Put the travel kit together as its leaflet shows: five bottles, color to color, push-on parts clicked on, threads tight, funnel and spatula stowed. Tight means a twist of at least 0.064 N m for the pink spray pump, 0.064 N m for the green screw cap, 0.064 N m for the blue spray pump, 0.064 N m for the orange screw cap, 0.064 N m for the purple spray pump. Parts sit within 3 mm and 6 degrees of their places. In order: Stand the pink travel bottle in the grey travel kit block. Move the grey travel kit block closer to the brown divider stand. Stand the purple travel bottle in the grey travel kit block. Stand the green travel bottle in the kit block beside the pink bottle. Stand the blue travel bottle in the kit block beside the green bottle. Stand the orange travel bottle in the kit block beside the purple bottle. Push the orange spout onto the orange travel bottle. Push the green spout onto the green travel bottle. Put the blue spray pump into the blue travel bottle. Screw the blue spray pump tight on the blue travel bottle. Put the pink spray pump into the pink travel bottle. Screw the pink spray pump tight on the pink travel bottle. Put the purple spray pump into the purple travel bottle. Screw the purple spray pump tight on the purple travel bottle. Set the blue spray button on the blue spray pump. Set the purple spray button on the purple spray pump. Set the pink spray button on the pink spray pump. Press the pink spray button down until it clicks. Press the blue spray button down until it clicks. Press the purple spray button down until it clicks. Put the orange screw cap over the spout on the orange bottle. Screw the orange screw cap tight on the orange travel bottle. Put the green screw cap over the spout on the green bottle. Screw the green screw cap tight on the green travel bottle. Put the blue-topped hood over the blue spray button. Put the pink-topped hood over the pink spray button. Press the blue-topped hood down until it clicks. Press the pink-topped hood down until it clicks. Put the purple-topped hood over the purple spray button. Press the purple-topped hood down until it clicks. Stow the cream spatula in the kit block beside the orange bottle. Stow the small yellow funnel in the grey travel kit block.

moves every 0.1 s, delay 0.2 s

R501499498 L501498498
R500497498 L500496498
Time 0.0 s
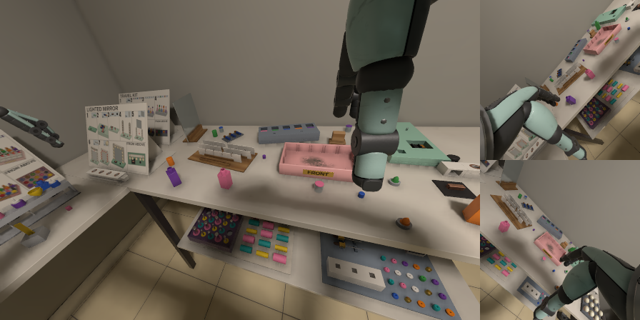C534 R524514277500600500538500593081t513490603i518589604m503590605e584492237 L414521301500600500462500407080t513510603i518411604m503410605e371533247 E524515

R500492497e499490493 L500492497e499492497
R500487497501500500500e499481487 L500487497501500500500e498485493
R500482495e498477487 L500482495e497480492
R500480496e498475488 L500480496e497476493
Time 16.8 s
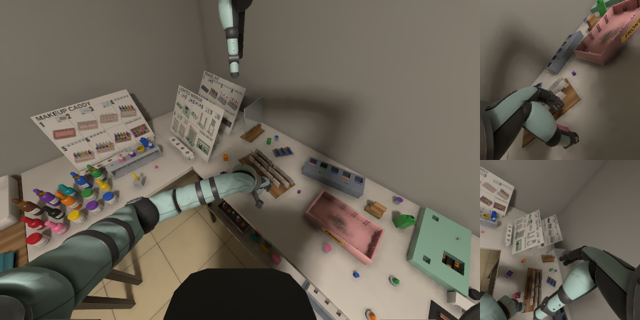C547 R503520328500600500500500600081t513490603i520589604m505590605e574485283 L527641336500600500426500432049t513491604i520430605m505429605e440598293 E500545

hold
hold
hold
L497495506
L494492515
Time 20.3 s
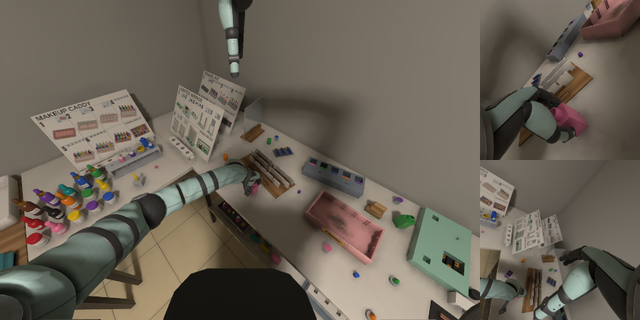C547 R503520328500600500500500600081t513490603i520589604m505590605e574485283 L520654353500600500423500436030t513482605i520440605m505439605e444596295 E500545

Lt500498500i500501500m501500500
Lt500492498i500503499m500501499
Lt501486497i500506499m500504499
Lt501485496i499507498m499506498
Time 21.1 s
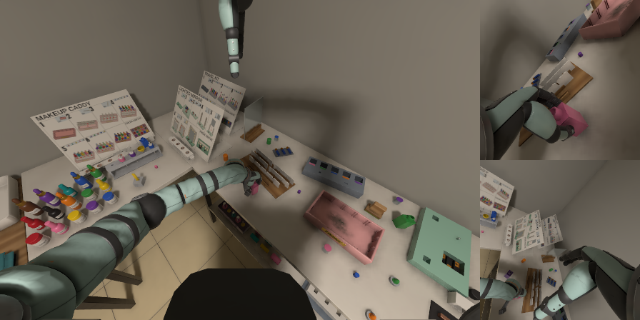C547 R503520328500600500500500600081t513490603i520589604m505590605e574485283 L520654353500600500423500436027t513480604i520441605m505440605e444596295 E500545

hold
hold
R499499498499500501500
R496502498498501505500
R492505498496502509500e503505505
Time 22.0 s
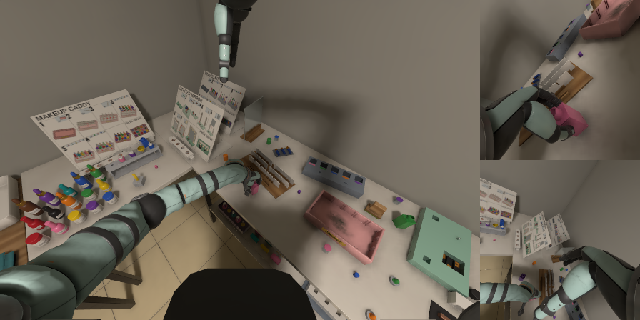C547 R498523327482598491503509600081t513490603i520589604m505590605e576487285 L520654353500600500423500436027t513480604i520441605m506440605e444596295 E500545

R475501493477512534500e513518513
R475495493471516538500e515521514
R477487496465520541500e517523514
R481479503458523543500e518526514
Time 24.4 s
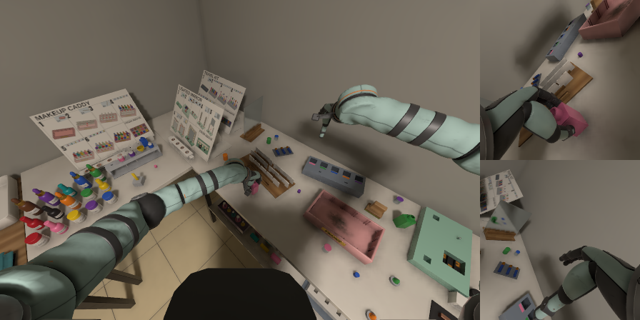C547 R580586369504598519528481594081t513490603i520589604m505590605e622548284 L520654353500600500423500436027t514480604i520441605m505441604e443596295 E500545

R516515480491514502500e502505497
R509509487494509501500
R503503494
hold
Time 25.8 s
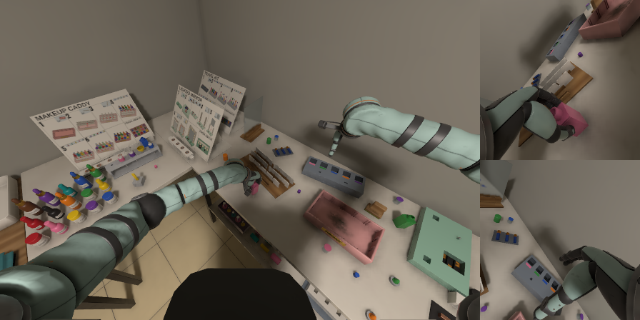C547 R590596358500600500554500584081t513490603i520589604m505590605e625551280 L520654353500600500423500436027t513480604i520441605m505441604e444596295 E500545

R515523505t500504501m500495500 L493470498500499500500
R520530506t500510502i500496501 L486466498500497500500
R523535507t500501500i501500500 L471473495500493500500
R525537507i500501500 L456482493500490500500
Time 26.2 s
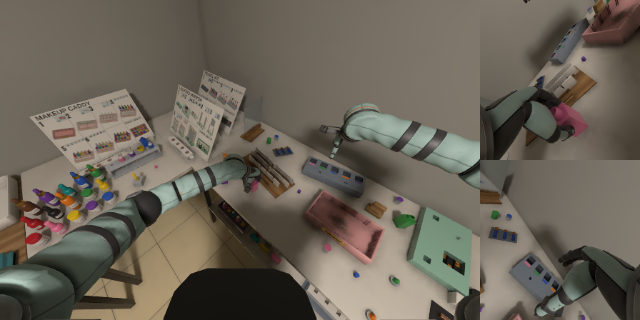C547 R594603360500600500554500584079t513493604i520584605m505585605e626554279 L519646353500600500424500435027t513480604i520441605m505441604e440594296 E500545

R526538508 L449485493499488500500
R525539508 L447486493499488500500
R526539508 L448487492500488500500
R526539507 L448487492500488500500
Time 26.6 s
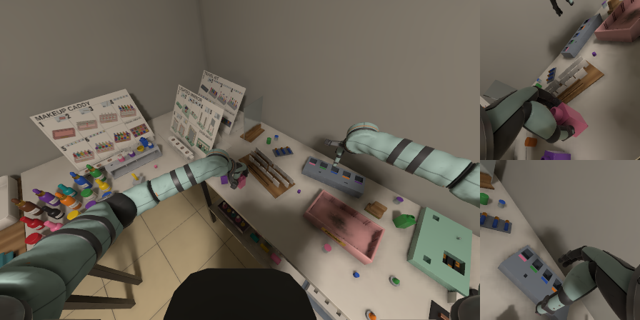C547 R607622364500600499554501584077t513495604i520584605m505584605e625564277 L499636350500600500435500424027t513480604i520441605m505441604e419594291 E500545

R521536506 L448487493499488500500
R515532504 L448487493499488501500
R507524502 L448487493500487501500
R501516500 L448487493500487500500
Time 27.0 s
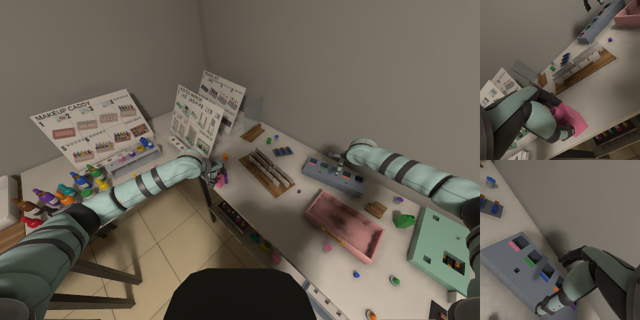C547 R617638367499600499554501584077t513495604i520585605m505584605e623570279 L480631347501600501448501414027t513480604i520441605m505441604e406592285 E500545

R499508499 L448487492499488500500
L449487492499488500500
L453488493500489500500
L460489494500490500500
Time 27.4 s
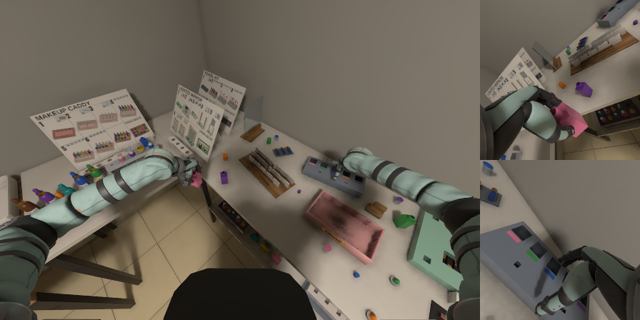C547 R619646368500600500554500584077t513495604i520585605m505584605e620575280 L454625344500600500468500405027t513480604i520441605m505441604e388584272 E500545

L470491496500493501500
L480494497500495501500
L490497498
L497498499
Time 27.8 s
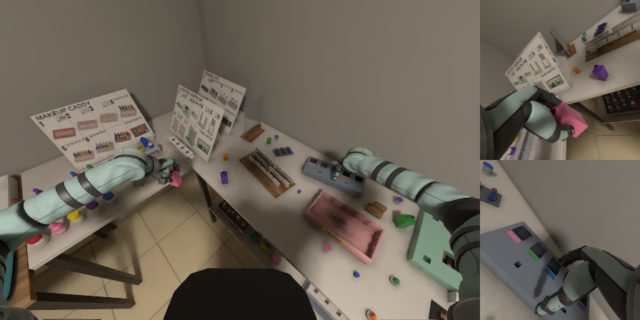C547 R619646368500600500554500584077t513495604i520585605m505584605e620575280 L440621342500600500480500402027t513480604i520441605m505441604e382578266 E500545

hold
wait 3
R501498499
hold
hold
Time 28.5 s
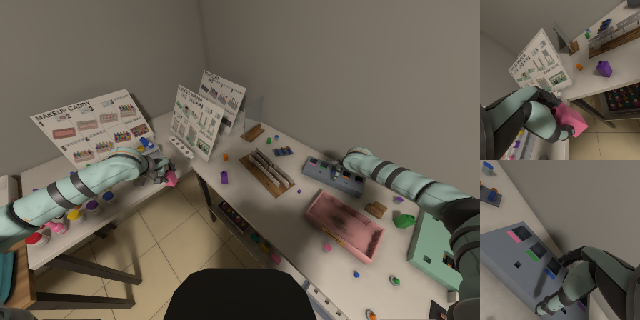C547 R619646368500600500554500584077t513495604i520585605m505584605e620575280 L437621342500600500482500402027t513480604i520441605m505441604e381577265 E500545

hold
R499504498500501500500
R498509497
R498510498
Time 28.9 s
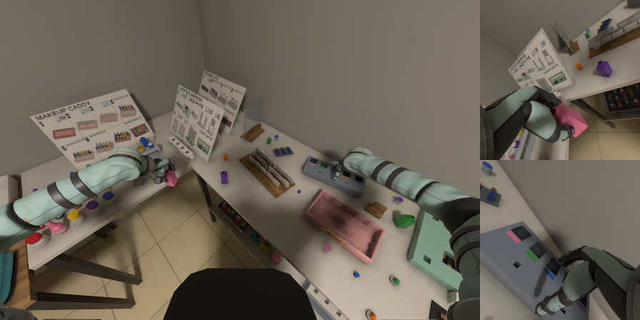C547 R619646368500600500554500584077t513495604i520585605m505584605e620575280 L437621342500600500482500402027t513480604i520441605m505441604e381577265 E500545

R500508499
R500507499
R499507499
R499507499 Lt499487497i500508498
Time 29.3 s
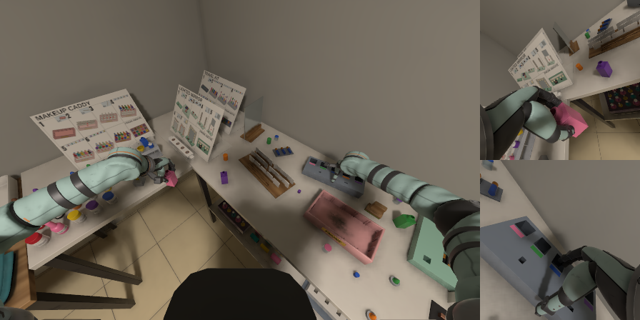C547 R619652368500600500555500584077t513495604i520585605m505584605e618578280 L437621342500600500482500402027t513480604i520441605m505441604e381577265 E500545

R500507499
R500507499e495502503
R500506498e496501503
R500502499
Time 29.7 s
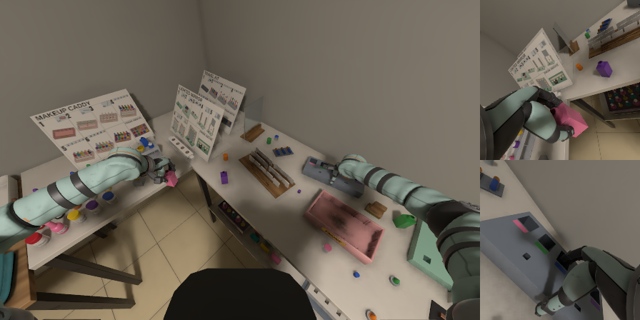C547 R619656368500600500555500584077t513495604i520585605m505584605e616580281 L437621342500600500482500402027t511481604i520442605m505441605e381577265 E500545

Lt502487497
hold
Rt500503500i500498500m500497500
Rt500506500i500495500m500495500
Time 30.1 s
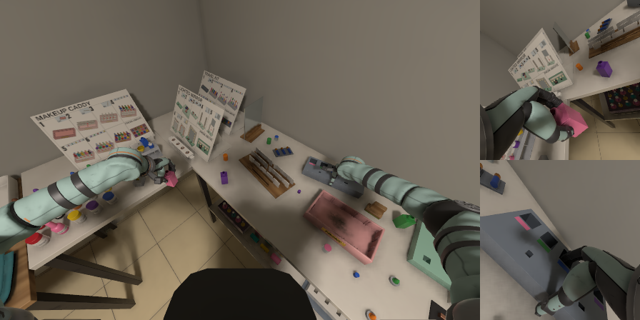C547 R619657368500600500555500584077t513495604i520585605m505584605e616580281 L437621342500600500482500402027t512481604i521442605m505441605e381577265 E500545

Rm500495500
Rt500505500i500496500m500495500
Rt500505500i500496500m500495500
Rt500506500i500496500m500495500
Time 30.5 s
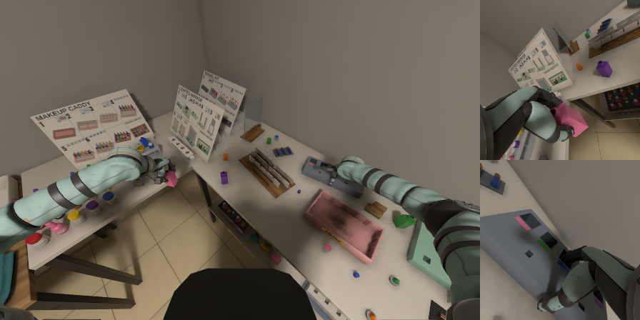C547 R619657368500600500555500584067t513500604i520580606m505579605e616580281 L437621342500600500482500402027t512481604i521442605m505441605e381577265 E500545

Rt500501500i500496500m500495500
Ri500496500m501500500 Lt503487497i498507498
Rt500502500i500501500
Rt500518499i500494500m500493499
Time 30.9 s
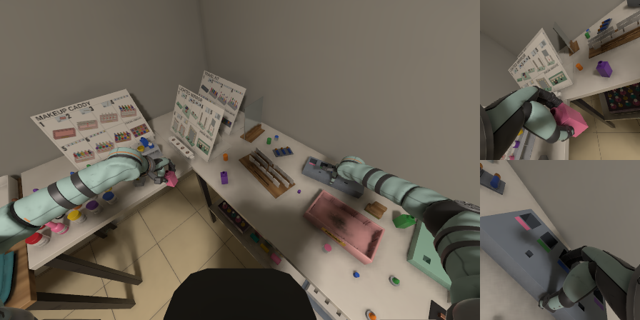C547 R619657368500600500555500584061t513502604i520576605m505575605e616580281 L437621342500600500482500402027t512481604i520442605m505441605e381577265 E500545

Rt502534495i499486499m499484497
Rt503543490i499479499m499479496
hold
Rt503543488i499478497m499478495
hold
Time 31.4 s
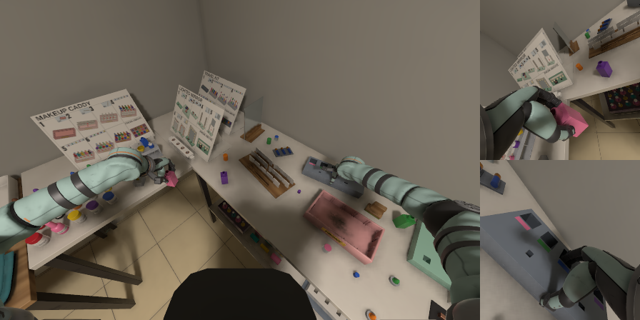C547 R619657368500600500555500584057t513505604i520574606m506574605e616580282 L437621342500600500482500402027t513481604i519442605m505441604e381577265 E500545

Ri498478497
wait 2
R500495499
R500491499 Lt500487497m500505499
R500488499
R500486499
R499488499
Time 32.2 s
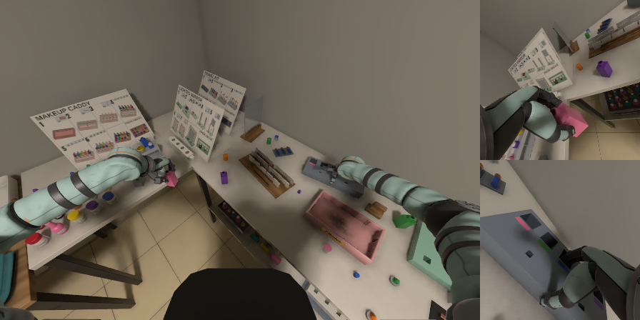C547 R618657367500600499555501584057t513505604i519574605m505574605e616580281 L437621342500600500482500402027t513481604i519442605m505441604e381577265 E500545

R498488498
hold
hold
hold
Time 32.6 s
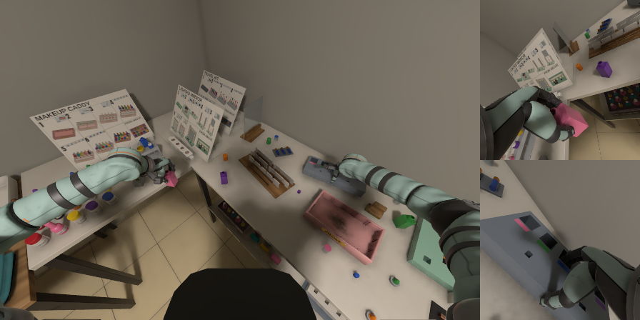C547 R618654367500600499555501584057t513505604i519574605m505574605e617578280 L437621342500600500482500402027t512481604i519442605m505441605e380577264 E500545

R499494499502500499500
hold
hold
R499494499
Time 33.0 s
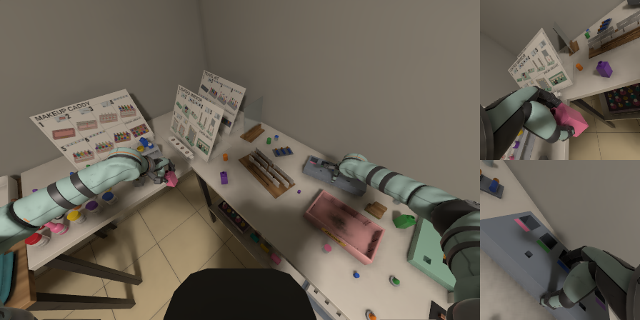C547 R618654367500600500555500584057t513505604i519574605m505574605e617578280 L437621342500600500482500402027t512481604i519442605m505441605e380577264 E500545

hold
R499493499
R499485499
R499475498
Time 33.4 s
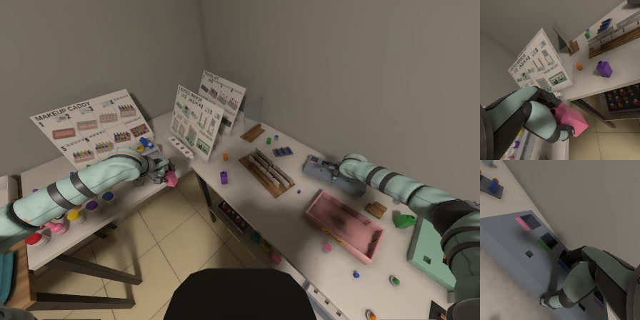C547 R618653367500600500555500584057t513505604i519574605m505574605e618578280 L437621342500600500482500402027t512481604i519442605m505441605e380577264 E500545

R497465497
R493460495
R482463489500501500500
R470471482500502500500
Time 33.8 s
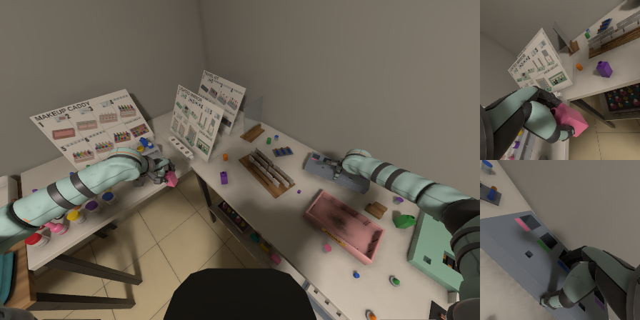C547 R618643367500600500555499584057t513505604i519574605m505574605e622572278 L437621342500600500482500402027t512481604i519442605m505441605e380577264 E500545

R461483477501502500500
R456491474501502500500e500501499
R455495473500502500500e497503502
R455495473500502500500e494507505
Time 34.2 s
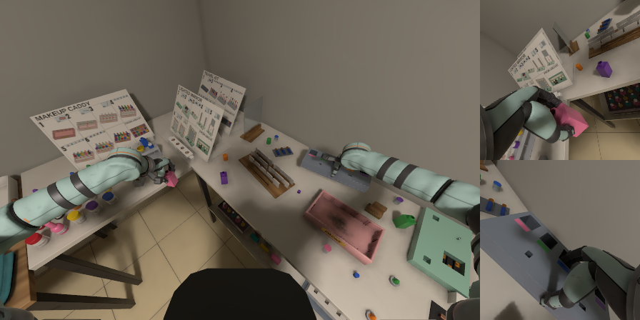C547 R607635361500600501557499582057t513505604i519574605m505574605e625570275 L437621342500600500482500402027t512481604i519442605m505441605e380577264 E500545

R454496472500502500500e492510507
R454496472500502500500e489512509
R455495473500502499500e486514510
R454495473500502500500e483516512
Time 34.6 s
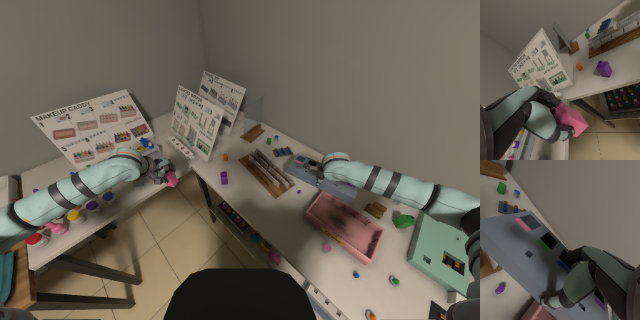C547 R587635349500600501559500581057t513505604i519574605m505574605e623573276 L437621342500600500482500402027t512481604i519442605m505441605e381577265 E500545

R454496473500502500500e480517513
R454496473500502500500e477519514
R454496473501502500500e473519514
R455496473501502500500e471519514
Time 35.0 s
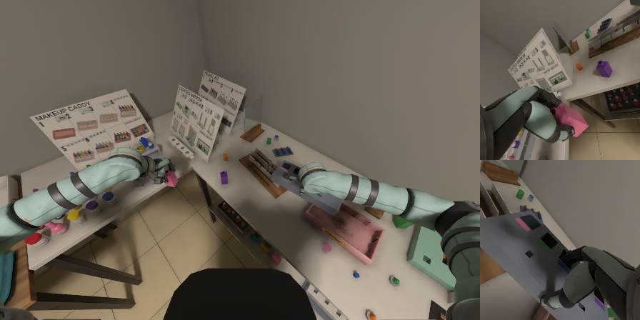C547 R568635338500600500562500578057t513505604i519574605m505574605e617580281 L437621342500600500482500402027t512481604i519442605m505441605e381577265 E500545

R460495476t502543488m500478495e471517513
R463496478500501500500e469529502
R465499479e456563471
R468507480500501500500e451568456
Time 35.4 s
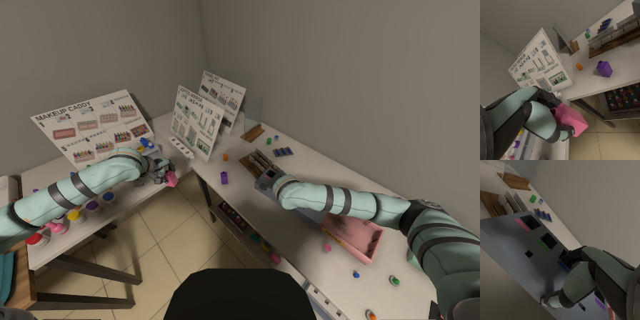C547 R549635327500600501564499577057t513505604i519574605m505574605e605588286 L437621342500600500482500402027t512481604i519442605m505441605e381577265 E500545

R474515482501502499500e461542468
R483521487501502499500e480517486
R492524493e495504496
R498520498e501501498
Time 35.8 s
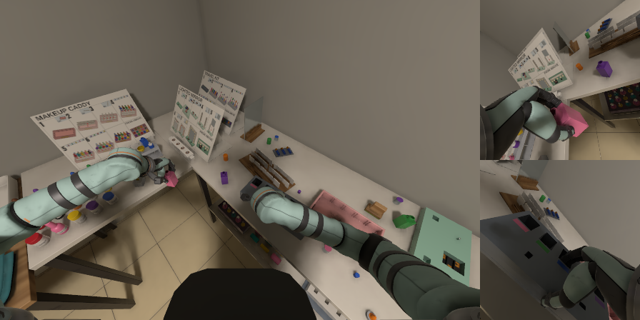C547 R535639319500600500566500575057t511505604i519574605m506575605e587611273 L437621342500600500482500402027t512481604i519442605m505441605e381577265 E500545

R501512500e501501497
R502503499e501502498
Re500501499
hold
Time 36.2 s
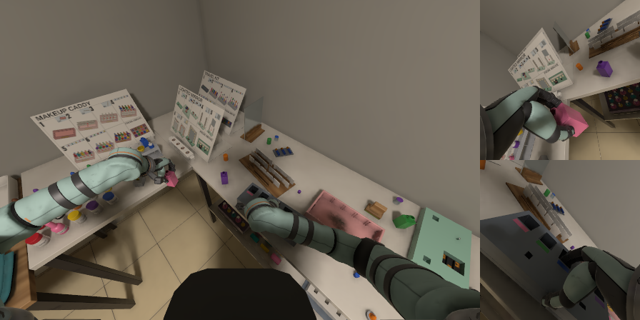C547 R532650317500600500567500575057t511505604i519574605m506575605e586613271 L437621342500600500482500402027t512481604i519442605m505441605e381577265 E500545

hold
Rt505543488
hold
hold
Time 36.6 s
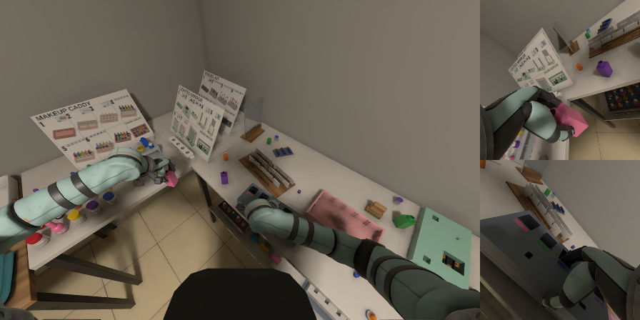C547 R533650318500600500567500575057t511505604i519574605m506575605e586613272 L437621342500600500482500402027t512481604i519442605m505441605e381577265 E500545

hold
hold
hold
hold
